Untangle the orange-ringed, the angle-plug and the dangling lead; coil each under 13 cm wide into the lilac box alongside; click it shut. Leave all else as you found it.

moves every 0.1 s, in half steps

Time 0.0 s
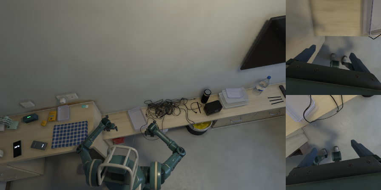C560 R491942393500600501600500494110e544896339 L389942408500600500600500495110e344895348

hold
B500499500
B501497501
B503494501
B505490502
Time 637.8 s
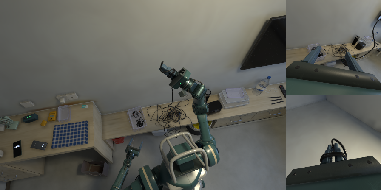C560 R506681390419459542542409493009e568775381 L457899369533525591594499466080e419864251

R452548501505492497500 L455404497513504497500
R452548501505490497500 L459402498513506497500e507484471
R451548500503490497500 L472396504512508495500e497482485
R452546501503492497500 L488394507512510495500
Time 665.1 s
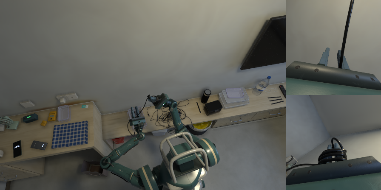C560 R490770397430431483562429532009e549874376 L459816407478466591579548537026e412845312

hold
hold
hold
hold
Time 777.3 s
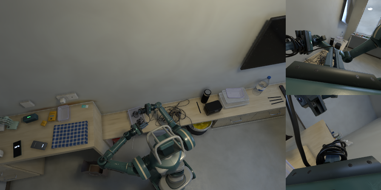C560 R457919443409486461503404529000e550954409 L480915413584501554554500416006e389903324

hold
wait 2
R500498502
hold
hold
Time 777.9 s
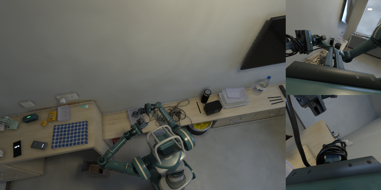C560 R457918444409486461503404528000e550954410 L480915413584501554554500416006e389903324

hold
R500524490 L496476516
R499546479 L490452533500502500500
R501554469 L484446548
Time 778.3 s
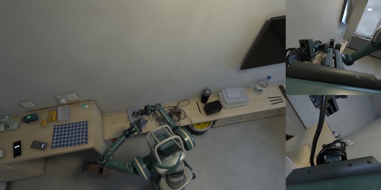C560 R457923442409486461503404528000e551955407 L479910417584501554554500416006e389899327

R502544466 L481456555500502500500
R507536461 L477470560500502500500
R510526457 L472482563500502500500e514474545
R513516454 L469496567500502498500
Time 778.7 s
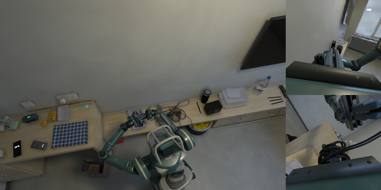C560 R458931434409486461503404528000e554960399 L474903429585501552552500415006e391892335

R512506458 L468504562500502498500
R509502473 L480508540
hold
hold
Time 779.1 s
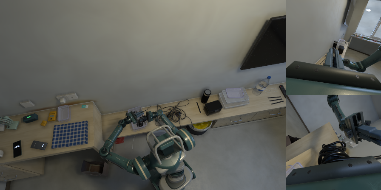C560 R460932428409486461503404528000e557962395 L470904437586501551551500414006e393892341

hold
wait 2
R500502500
hold
hold
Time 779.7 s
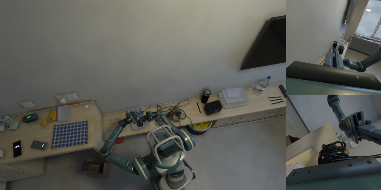C560 R460932428409486461503404528000e557962395 L470904437586501551551500414006e393892341

hold
hold
R501500496498500500500 L497500503
R508494483489500495500 L489514520
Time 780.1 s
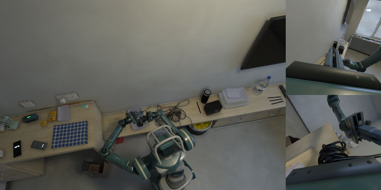C560 R460932428409486461502405530000e557962395 L470904438586501551551500414006e393892341

R516488469478498490500 L481528537500502500500
R521480466472496489500e532506487 L478542540
R520474470472496489500 L479548534
R516468477472496487500 L482556524500500500500
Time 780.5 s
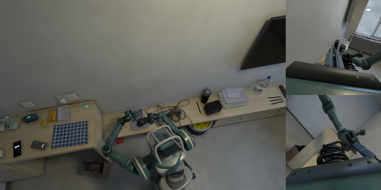C560 R464927421409486462493412548000e563963392 L465913445586501550550500414006e397896347

R512466486472496487500 L486558517
R507466496472496489500 L490560506
R506466501472496489500 L493560496500500500500
R502468509472496489500 L497554487
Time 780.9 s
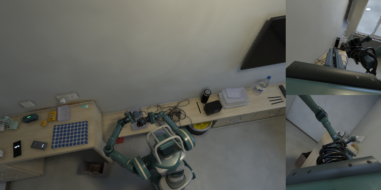C560 R466920420409486462484425564000e565962394 L463926446587501550550500413006e399904348

R500472516472496489500 L501552480500502500500
R494476523472496489500 L505546472
R494482525476496490500 L507538471
R496490516485498492500 L507522481
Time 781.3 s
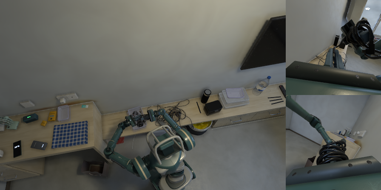C560 R465916424409486462478438576000e563960400 L464934441587501549549500413006e398909345

R499496506495500497500 L504508493500502502500
hold
hold
R496496509491498496500 L503506488
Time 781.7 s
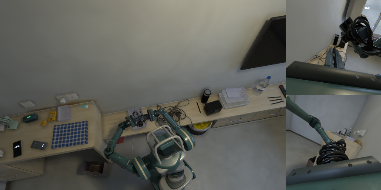C560 R465916425409486462477441577000e563960401 L465935440587501548548500413006e398909345

R493492519483496494500 L508510475
R490492524480496491500 L512510468
R490496526478498490500 L512504468
R490500524478498490500 L513498470
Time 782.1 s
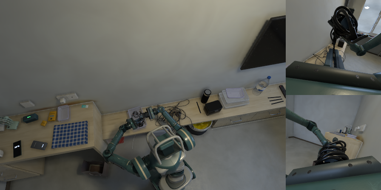C560 R463915430409486462471456585000e561958404 L467936434587501548548500413006e396910341

R490504524478498490500 L511496472
R489508522480496491500 L512490474
R491510520480496491500 L512488476
R495506511487498495500
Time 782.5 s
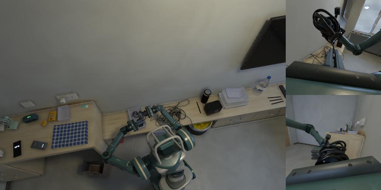C560 R461916434409486462467469589000e559956407 L469935429587501549549500413006e394910336

R499502504 L503498495
hold
hold
R495508505491498496500 L504490493e497492497
R491516512480498491500 L510478486e492486490
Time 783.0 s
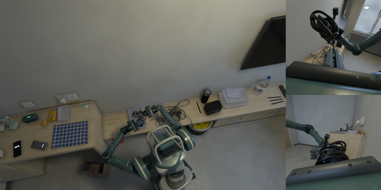C560 R460917435409486462466474590000e559956407 L470934428587501548548500413006e394909336

R491520512476496488500 L510472486e492480492
R494522509476496488500 L509472490
R495524505476496490500 L508472494
R498524501476496490500 L505472497
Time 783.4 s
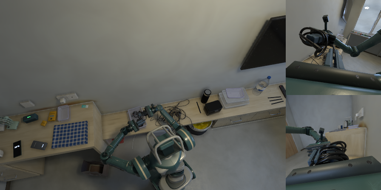C560 R459921437409486462462493592000e558956408 L472928426587502549549500413006e392905334

R498516500485498492500 L502480499
R500508502495500497500
hold
hold
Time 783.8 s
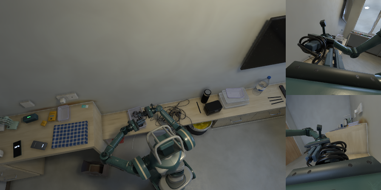C560 R458923437408486462462501592000e559956407 L472926426587502549549500413006e392904334

R482524516503500497500 L480520514497500505500
R461548532504500493500 L460542529493498513500
R450560537506498491500 L450552537492498517500
R455558534506498491500 L455550534489496518500
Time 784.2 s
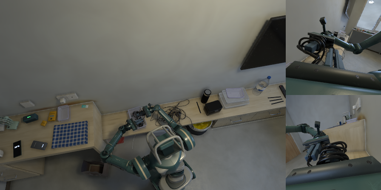C560 R452931442408491462461501592000e553954410 L466933431586510549550500413006e393902337

R459558533507500489500 L457550533489496518500
R462560530506500485500 L462550530490496516500
R469556527506500485500 L467548525490496516500
R474554524508500485500 L472546522490494516500
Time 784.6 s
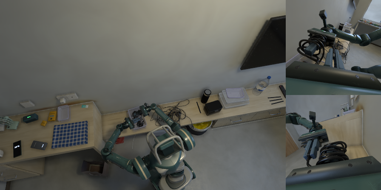C560 R444943448408501461461501592000e546949414 L458943437583524551552500415006e395900342

R481554518508500483500 L479546518492496517500
R486554515509500481500 L485546513492496515500
R491554512509502481500 L489544510490496514500
R491554512509502480500 L489544510490494514500
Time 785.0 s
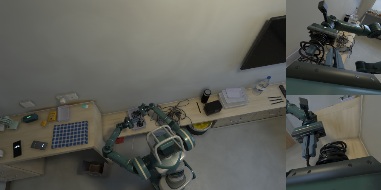C560 R441953451409512462461500592000e542946417 L454951440579534551555500416006e397899346

R493552511510502478500 L489542510490496514500
R495550511510502476500 L490540508491496512500
R498552510510502474500 L490538506491496512500
R498552508511502472500 L493540504491494512500
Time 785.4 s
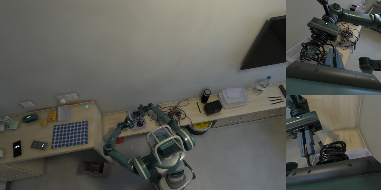C560 R440965454412532465463501593000e540943419 L452961442573546551558500418006e399898350

R499550506511502470500 L493540502493494513500
R501546504511504472500 L496534501493496511500
R501528504508502483500 L498522500494498507500
hold
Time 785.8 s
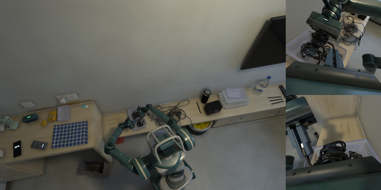C560 R439974455419549469465501594000e539941421 L451967442568553551560500420006e400898352

R500500500
hold
hold
R500512502503502488500 L498508500500500502500
